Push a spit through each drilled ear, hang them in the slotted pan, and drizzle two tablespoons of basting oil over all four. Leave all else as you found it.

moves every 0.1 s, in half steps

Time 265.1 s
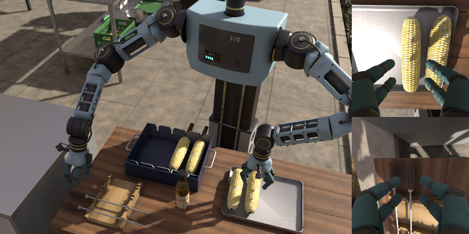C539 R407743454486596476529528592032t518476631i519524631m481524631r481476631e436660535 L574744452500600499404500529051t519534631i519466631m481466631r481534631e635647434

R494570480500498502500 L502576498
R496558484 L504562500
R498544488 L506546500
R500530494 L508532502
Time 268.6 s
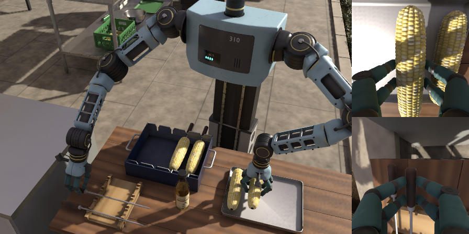C539 R406748450485596476528528592011t518488630i519515631m481515631r481487631e440664528 L575749452500600499404500529039t519527630i519472630m481472631r481527631e633651434

R521398548504504496500 L476390516500480500500
R536418583508508496500 L451408525500462500500
R550452613512510494500 L429444535500446500500
R555478629514512494500 L417474540500436500500
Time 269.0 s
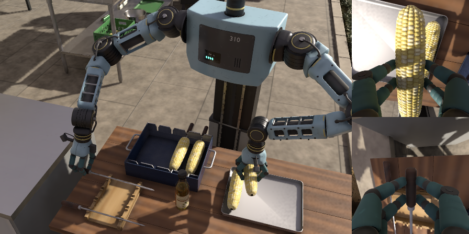C539 R412735464485597480533524591011t518488630i519515631m481515631r481487631e433655544 L567735456500600499400500506039t519527630i519472630m481472631r481527631e633647433

R559494637514512492500 L411492544502432500500
R561498639514512492500 L411498544500430500500
R563498641514514492500 L413500542500430502500
R565498641514514492500 L413500542500430502500e410554502
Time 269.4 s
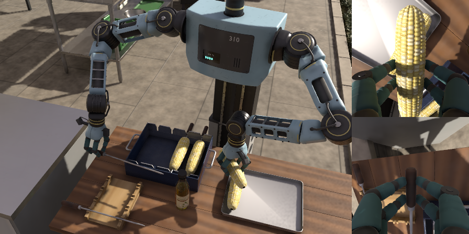C539 R422734487487598489540516590011t518488630i519515631m481515631r481487631e431647560 L551735463501600499406500466039t519527630i519472630m481472631r481527631e618657430

R565498639514514490500 L413500542500430502500e412550508
R563498639514512490500 L413498542500432502500
R563498639516512490500t500524487i500459471m500459470 L413498542500432502500
R561498637514512492500 L417500540500432502500
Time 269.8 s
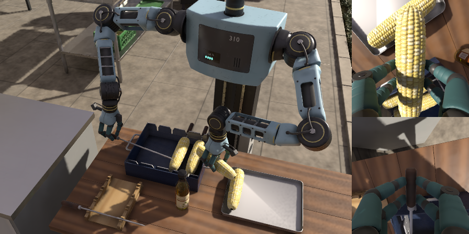C539 R432734511490599497547507588011t518488630i519515631m481515631r481487631e432634572 L536735470501600500427500432039t519527630i519472630m481472631r481527631e603665432

R556498619514512492500 L427500537500440502500
R544498595510510494500 L443500529500452502500
R529498559 L468498517500472502500
L486498508
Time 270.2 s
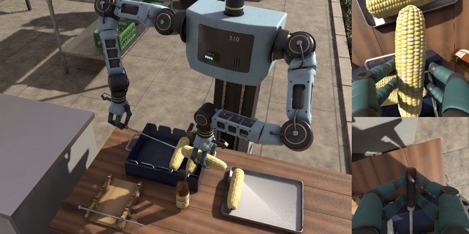C539 R439734526493600503552501585011t518487630i519515631m481515631r481487631e434625577 L526736474500600500448500415039t519527630i519472630m481472631r481527631e593672437

R508500510502500498500
hold
L504498502500500500500
L504498502
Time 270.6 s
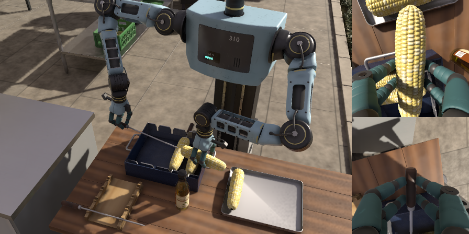C539 R439734526494600503552500586011t518487630i519515631m481515631r481487631e434624577 L526736474500600500448500415039t519527630i519472630m481472631r481527631e593672438

hold
hold
R504498500 L504500500
R504498498
hold
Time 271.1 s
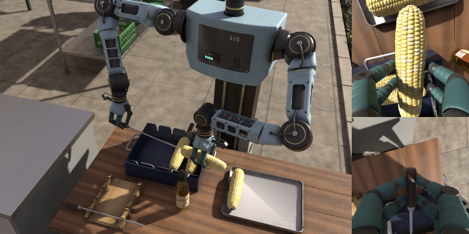C539 R440734526494600503552500586011t518487630i519515631m481515631r481487631e434624577 L526736474500600500448500415039t519527630i519472630m481472631r481527631e593672438

L504498500
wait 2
R508500498
R512500496 L502498500
R516500494
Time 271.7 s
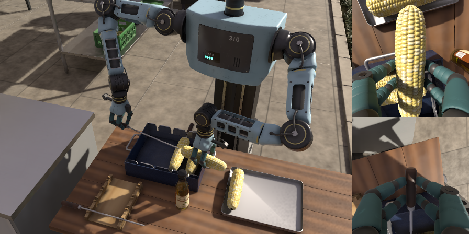C539 R440734526494600503552500586011t518487630i519515631m481515631r481487631e434625577 L526736474500600500448500415039t519527630i519472630m481472631r481527631e593672438

R514498494i500459470m500459469r500539472
R516498492
R518498490
R522498490 L496498504
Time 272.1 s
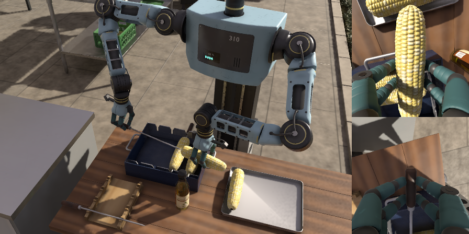C539 R442734524494600503552500586011t518487630i519515631m481515631r481487631e434626576 L526736474500600500448500415039t519527630i519472630m481472631r481527631e593672438

R524498488 L488498510
R528498485 L474498517
R536498481 L463498525
R547498475 L451498533
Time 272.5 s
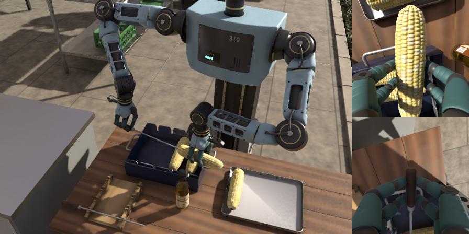C539 R447734522494600503552500586011t518487630i519515631m481515631r481487631e434629575 L522736476501600500448500415039t519527630i519472630m481472631r481527631e588673439

R555498471 L441498539
R563498465498500498500 L433498543
R565498463 L431498545
R563498465 L433496543
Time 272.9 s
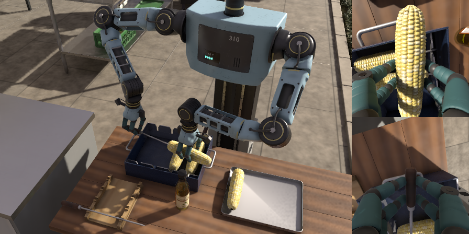C539 R456734516494600503552500586011t518487630i519515631m481515631r481487631e433637572 L511736483501600500448500415039t519527630i519472630m481472631r481527631e577674445

R557498467 L439496541
R547498475e501538472 L451496531
R534498481e498524476 L466500523t500494499i500510498m500510498r500490498
R522498488 L482500514t500498500i500503500m500503500r500497500
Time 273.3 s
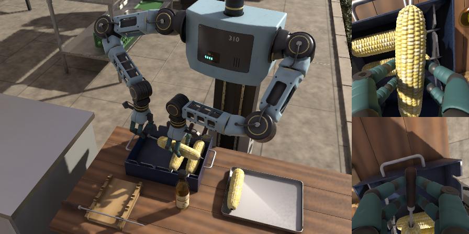C539 R464734511494600503552501586011t518487630i519515631m481515631r481487631e433644568 L502736489501600500448500415039t519527630i519472630m481472631r481528631e568674451

Lt500501500i500499500m500499500r500501500
Lt500503500i500497500m500497500r500503500
Lt500505500i500495500m500495500r500505500
Lt500509500i500491500m500491500r500510500
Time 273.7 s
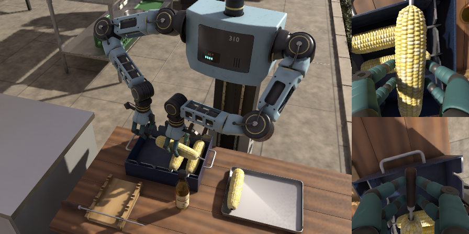C539 R465734511494600503552500586011t518487630i519515631m481515631r481487631e433645567 L501736490500600500448500415046t519531631i519469631m481469631r481531631e567674452

Lt500508500r500508500
Lt500505500i500495500m500495500r500505500
hold
hold
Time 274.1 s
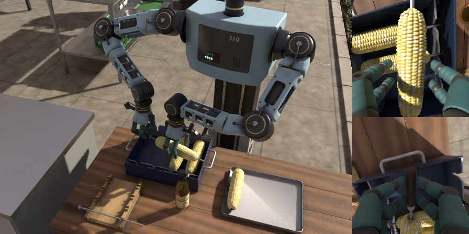C539 R465735511494600503552500586011t518487630i519515631m481515631r481487631e433645566 L500736490500600500448500415060t519538631i519462631m481462631r481538631e567674452

hold
Rt500523488
hold
hold
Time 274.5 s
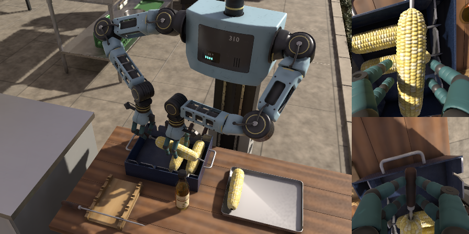C539 R465735511493600503552501586011t518487630i519515630m481515631r481487631e433645566 L501736490500600500448500415060t519538631i519462631m481462631r481538631e567674452

L504484500
R506496502500502496500 L504468500
R514496512502512494500 L504448500
R526496523506524490500 L508438498500504500500t500496500i500504500m500504500r500496500
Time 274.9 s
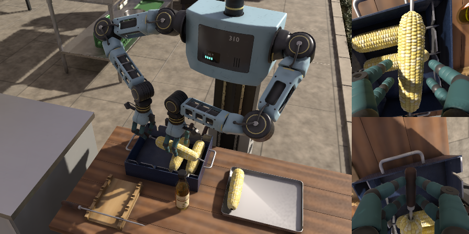C539 R465734511494600504553499585011t518487630i519515630m481515631r481487631e433645566 L501732490500600500448500415060t519538631i519462631m481462631r481538631e567673451

R539498539510542484500 L524444490500514500500i500506500m500506500r500494500
R549498549512554480500 L544460479500526500500i500503500m500504500r500497500
R557496557512562476500 L561486467500538500500t500497500i500505500m500505500r500495500
R559496559512566476500 L571506461500544500500t500499500i500500501m500500501r500500499
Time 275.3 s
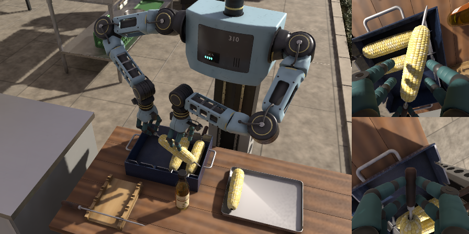C539 R473735519506599511574489566011t518487630i519515630m481515631r481487631e433644568 L506724487500600500438500422052t519534631i519466631m481467631r481534631e571671445

R559496561511566474500 L573518459500546500500i500499500m500499500r500501500
R557498561511566472500 L575522459500546498500r500501500
R555498561507566472500 L573522461500546498500i500499500
R557498561505566472500 L573522461500548498500
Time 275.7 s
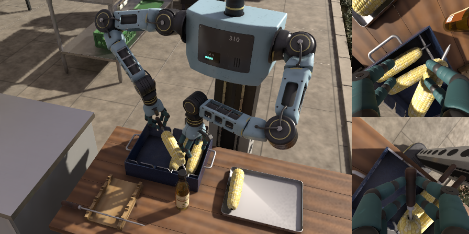C539 R483734529525596512591473532011t518487630i519515630m481515631r481487631e433637573 L518728479500600500419500441052t519534631i519466631m481466631r481534631e582668437

R557498563501566472500 L575522461500548498500
R559498563499566470500 L575520459500548500500
R559502563495566472500 L575520459500546500500
R555512561495562474500 L573520459500546500500
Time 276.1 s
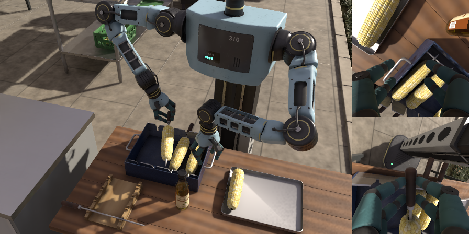C539 R493735539542591500590458495011t519487630i519515630m481514631r481486631e435629577 L530731473500600500406500467052t519534631i519466631m481466631r481534631e594664432

R541540547494546480500r500540470 L573522459498546498500
R527568531496528488500 L573522459498546498500
R514576512496512494500 L573522459500546500500
R506568504 L573522459500546500500
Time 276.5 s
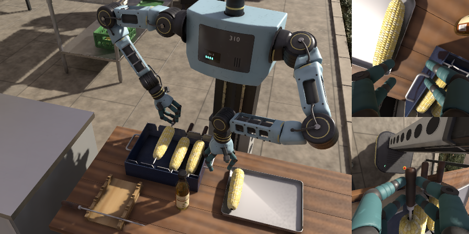C539 R498744545549586488583449476011t519487630i519515630m481514631r481486631e435635577 L542735466500600500400500494052t519534631i519466631m481466631r481534631e606659429

R502552500 L575520459500546500500
R500540500 L573520459500546498500
R500530500 L565518467500540498500e552468499
R500524500 L551514473500532500500e538470499
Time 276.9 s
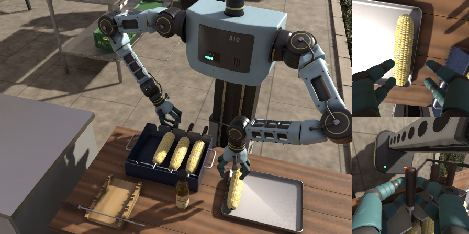C539 R498752545550586488582449476011t519487630i519515630m481514630r481486631e436642576 L554739459500600500402500520052t519534631i519466631m481466631r481534631e617653428

R500514500 L532508485500520500500e524482500
hold
hold
hold
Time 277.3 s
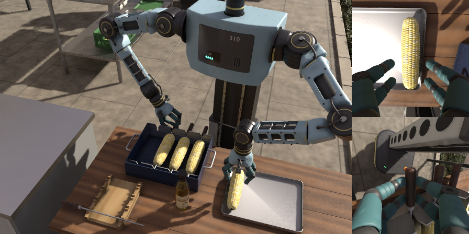C539 R498754545550586488583449476011t519487630i519515630m481514630r481486631e436643576 L558740456500600500404500529052t519534631i519466631m481466631r481534631e621651428

hold
R502500500500500502500t500512495i500477488m500477488r500523488
Rt500499500i500499500m500501500r500501500
Rt500498500i500502500m500502500r500498500
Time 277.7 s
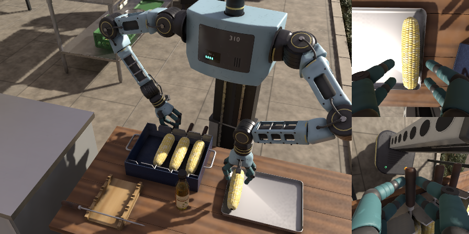C539 R498754545549586488583450476014t519485630i519516631m481516631r481485631e436644576 L558740457500600500404500529052t519534631i519466631m481466631r481534631e620651428

Rt500496500i500504500m500504500r500496500
Ri500503500m500503500
hold
R500500502m500502500r500497500
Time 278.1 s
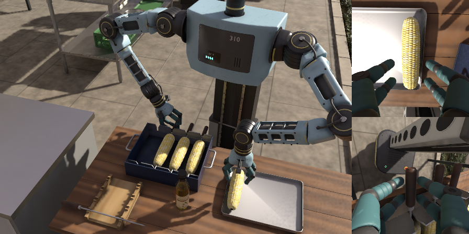C539 R498754545549586488583450476021t519482630i519519631m481519631r481481631e436644576 L558740457500600500404500529052t519534631i519466631m481466631r481534631e620651428

Rt500498501i500501500m500502500
R496490504t500496501i500503500m500504500r500496500
R488472506t500496501i500503500
R478444506498498502500t500496500i500504500m500503500r500497499
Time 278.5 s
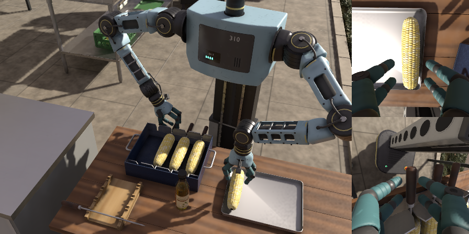C539 R497752545549586488583450476027t519478631i519522631m481522631r481478631e436642576 L558740457500600500404500529052t519534631i519466631m481466631r481534631e620651428

R474414501498496502500m500502500r500498500
R460408477500488508500t500498500
R439426439502472518500
R418452404501458528500
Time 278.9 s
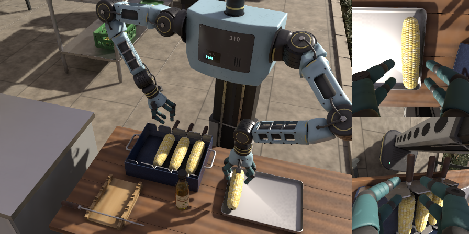C539 R488738540544590492588456485031t519476631i519524631m481524631r481476631e435628578 L558740457500600500404500529052t519534631i519466631m481466631r481534631e620651428

R404474384501450532500 L502500500
R396484378499448534500
R394490378499448536500
R394492378495448536500
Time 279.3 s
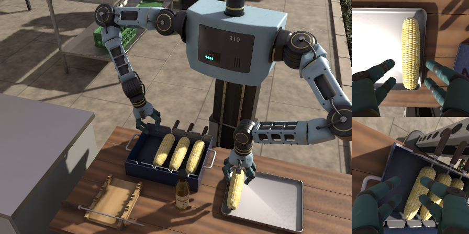C539 R470736520526596504596473513032t519476631i519524631m481524631r481476631e433634574 L558740456500600500404500529052t519534631i519466631m481466631r481534631e620651428

R396494378493448538500
R396494378491446536500e491562438
R396496378487446536500e493554434
R394498378485446536500e493542434
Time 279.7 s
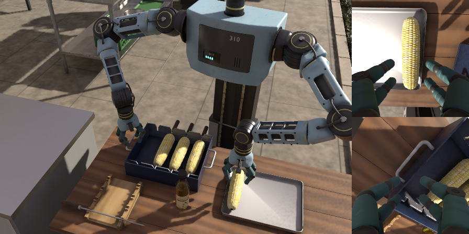C539 R452735499506600503590493544032t519476631i519524631m481524631r481476631e432644564 L558740457500600500404500529052t519534631i519466631m481466631r481534631e621651429

R394500378481448536500e497540438
R394502380479448534500
R394504382477446532500
R394508382475446530500
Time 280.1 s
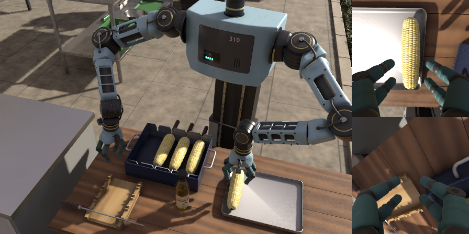C539 R434736478488599491572514568032t519476631i519524631m481524631r481476631e432651554 L558740457500600500404500529052t519534631i519466631m481466631r481534631e621651428

R394510382473446527500
R394512382471446525500
R392514382469446525500
R400514392470452523500
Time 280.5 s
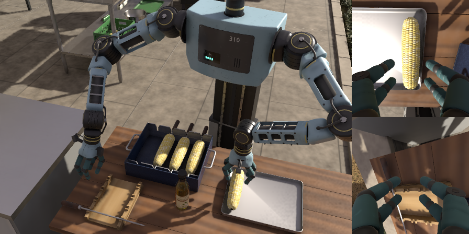C539 R415738458481594471544534583032t519476631i519524631m481524631r481476631e433655545 L558740456500600500404500529052t519534631i519466631m481466631r481534631e621651428

R416512410474458519500
R441506437482472516500
R469502467488484510500
R488500488494494506500
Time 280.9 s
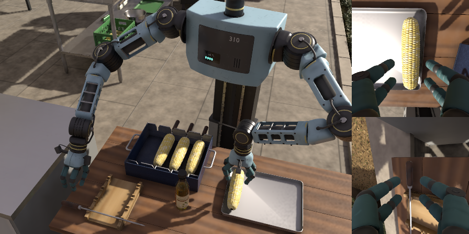C539 R405739447480589459528545585032t519476631i519524631m481524631r481476631e435658537 L558740456500600500404500529052t519534631i519466631m481466631r481534631e621651429

hold
hold
hold
hold
R498526488 L502530498
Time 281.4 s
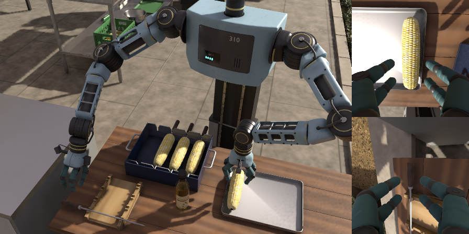C539 R405739447480589459527546585032t519476631i519524631m481524631r481476631e435658537 L558740457500600500404500529052t519534631i519466631m481466631r481534631e621651429

R494552476 L504560496
R493572466 L504580498
R491570464 L504576498
R493558470 L510562498
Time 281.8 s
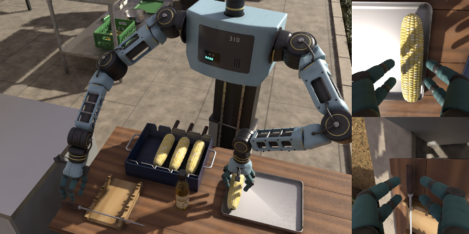C539 R404749442480589459527545585032t519476631i519524631m481524631r481476631e440664527 L558751456500600500404500529052t519534631i519466631m481466631r481534631e618656430

R494544478 L516548498
R498532488 L516534498
R500522492 L510524500
hold
